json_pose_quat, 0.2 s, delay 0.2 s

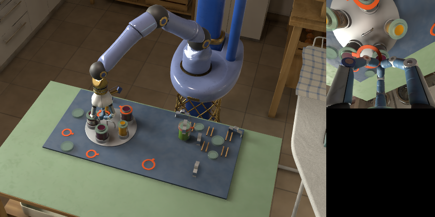R 548 -286 133, 10 5 -99, 89 44 11, 5, tips 0 -13 133, 8 5 132, -8 5 132. Base. Camera 1719 328 1537, -67 -20 -72, -31 95 3
{"arm": {"position": [0.548, -0.286, 0.133], "rotation": [0.028, 0.527, 0.848, 0.048], "gripper": 0.005, "thumb": [0.000, -0.013, 0.133], "index": [0.008, 0.005, 0.132], "middle": [-0.008, 0.005, 0.132]}, "base": [0.000, 0.000, 0.000]}

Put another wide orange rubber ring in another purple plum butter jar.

{"arm": {"position": [0.530, -0.349, 0.118], "rotation": [0.036, 0.530, 0.845, 0.059], "gripper": 0.000, "thumb": [0.000, -0.007, 0.129], "index": [0.007, 0.001, 0.130], "middle": [-0.007, 0.001, 0.130]}}
